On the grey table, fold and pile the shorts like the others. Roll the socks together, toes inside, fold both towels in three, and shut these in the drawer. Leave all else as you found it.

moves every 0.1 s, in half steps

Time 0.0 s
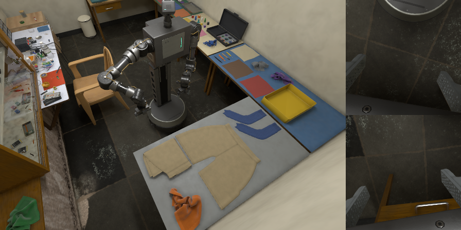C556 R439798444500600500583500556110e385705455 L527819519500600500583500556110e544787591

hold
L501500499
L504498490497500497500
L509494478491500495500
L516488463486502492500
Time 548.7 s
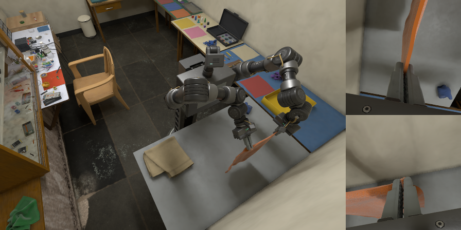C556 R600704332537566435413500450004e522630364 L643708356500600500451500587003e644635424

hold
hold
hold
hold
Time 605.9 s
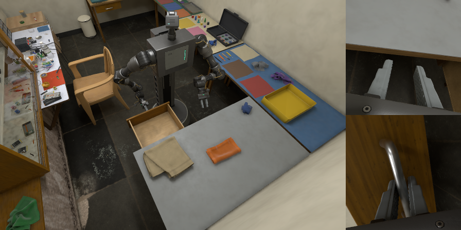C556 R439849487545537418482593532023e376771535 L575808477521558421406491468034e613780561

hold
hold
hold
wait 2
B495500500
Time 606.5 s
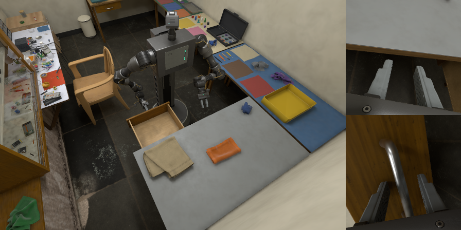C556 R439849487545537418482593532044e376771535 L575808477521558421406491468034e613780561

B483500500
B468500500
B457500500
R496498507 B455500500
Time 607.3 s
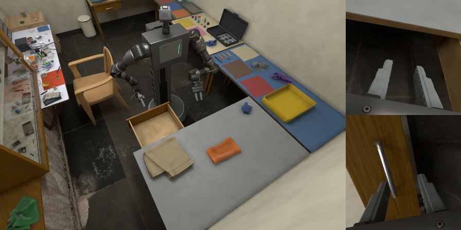C556 R427849507545537418482593532044e365771556 L563808497521557421406491468034e601781580

B501500487
B500500479
L497496503 B500500472
R499500501 L499500499 B500500466
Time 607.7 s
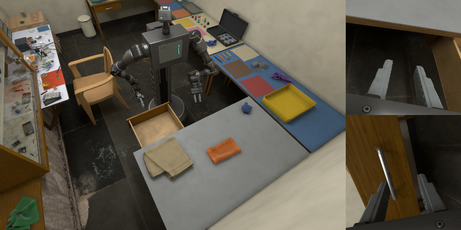C556 R423849510540537416484593533044e364771562 L559808492517557420404491474034e601780573

B500500460
B500500454
B500500449
L499498501 B500500443
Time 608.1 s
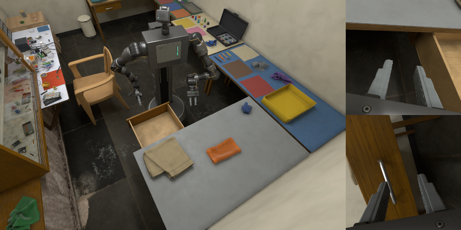C556 R414849518528537411489593535044e362771578 L545809482506558418401491487034e599780556

B500500438
R500500500 L499500499 B500500434
B500500430
B500500426
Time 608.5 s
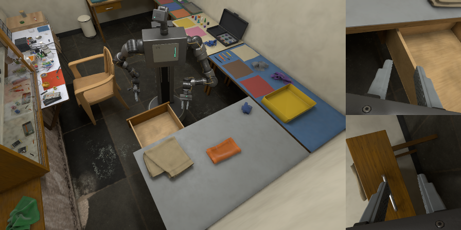C556 R402849533510537408496593537044e364771602 L524809471489558419401491507034e591781533

B500500423
B500500421
B500500418
B500500418
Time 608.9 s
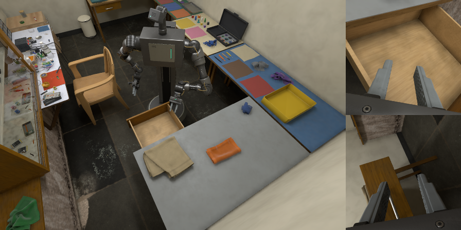C556 R392849553487537408505593537044e371771629 L496808464470558424405491531034e575781508

B500500416
B500500417
B500500416
B500500417
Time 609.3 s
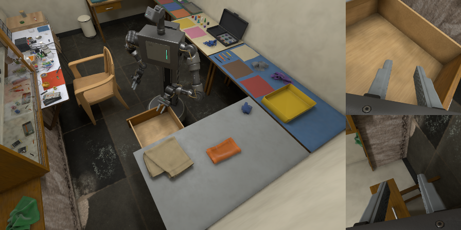C556 R388849576464537414514593534044e387771655 L465808464452558434416491554034e553781486

B500500420
B500500422
B500500423
B500500427
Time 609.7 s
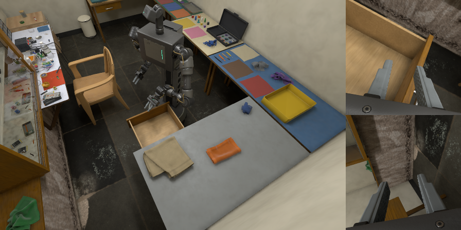C556 R389849599445537425522593530044e407771675 L437808471437558448432491572034e528781471

B500500432
B500500436
B500500440
B500500445
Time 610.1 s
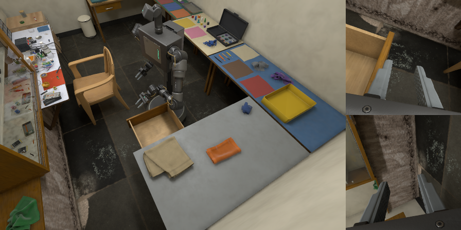C556 R393849614432537436527593525044e427771688 L417808480429558459445491583034e505781464

B500500452
L501500499 B500500457
B500500463
B500500469
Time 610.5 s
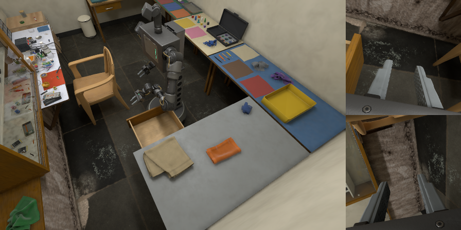C556 R399849628423537448530593521044e441771694 L402809491424558471459491591034e489781462

B500500476
B500500483
R499500499 L501500499 B500500490
hold
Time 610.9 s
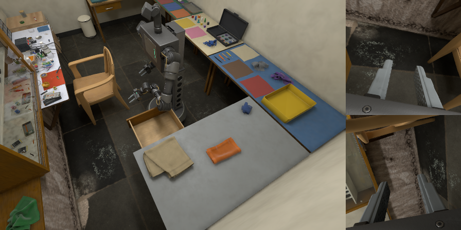C556 R402850632420537452531593519044e448771696 L397809496422558475464491593034e482780461

hold
hold
hold
R501502493499500499500
R504506479496500493500e508504494
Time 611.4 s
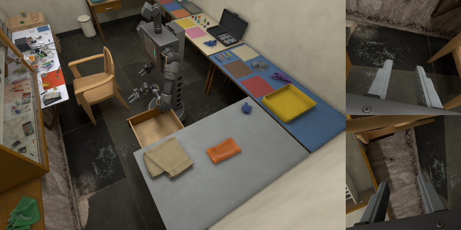C556 R402850632420537452532593519044e448771696 L397808496422558476464491593034e482780461

R504512457490502488500e517508488
R506514435484502482500e525512479
R509512412478500477500e530516474
R508504395474498473500e534516469
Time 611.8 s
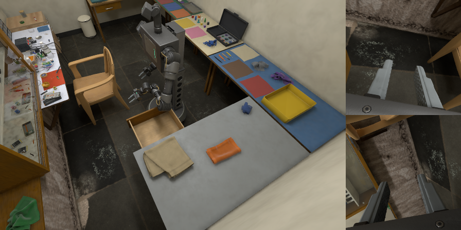C556 R403852619424541449543590509044e452774692 L397808496422558476464491593034e482780461

R508494381469496471500e540518463
R505478373467494474500e544518459
R503462368465490476500e548518455
R500446374465486478500e545516455
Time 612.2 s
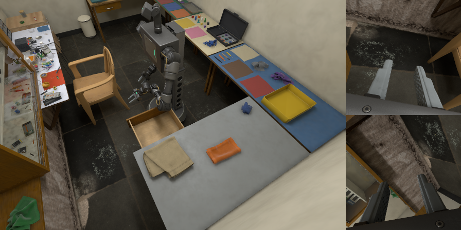C556 R404849595434542437559581492044e461778684 L397809495422558475464491593034e482780461

R501432383467484483500e544512453 L499500501
R501424397470482488500e542510452
R503420412474482492500e540508455
R504424432477482495500e536508459
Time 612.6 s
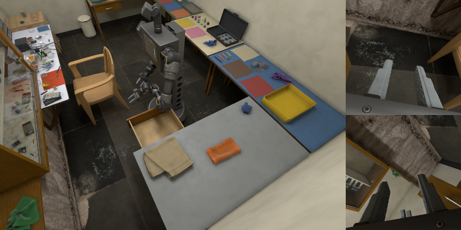C556 R405835573446533423567572484044e470780675 L397809496422558475464491593034e482780461

R505432447482482499500e529506464
R506446462486486500500e522502471
R505460474490490502500e515502478
R502476486494492500500e510502487
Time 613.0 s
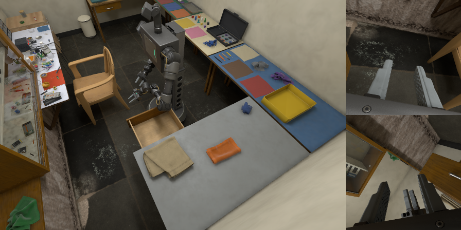C556 R406823565454525415569570483044e476781668 L397809496422558476464491593034e482780461

R503488494
hold
hold
hold
L501500499 B501500499
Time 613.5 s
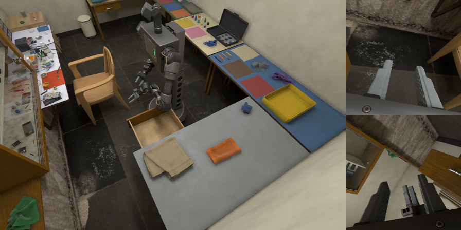C556 R406821564456524414570570484044e476781667 L397809496422558476464491593034e482781461

B505500499
B513500500
B521500500
R494502497500500500500 B529500500
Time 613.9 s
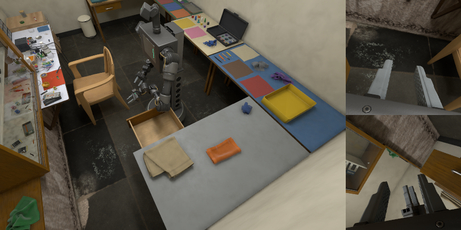C556 R402821562455524414570570483044e472781665 L393808493422557476465491593034e478780458

R497502497 B537500500
B543500500
B549500500
B554500499
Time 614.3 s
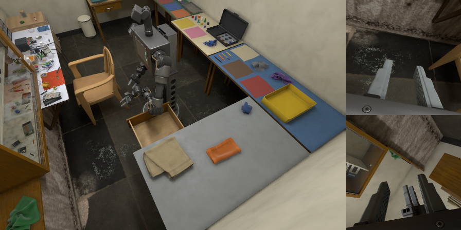C556 R388822553455524414569570483044e456781655 L380808485422557476465491593034e462780449

B559500499
B564500500
B566500500
B568500499
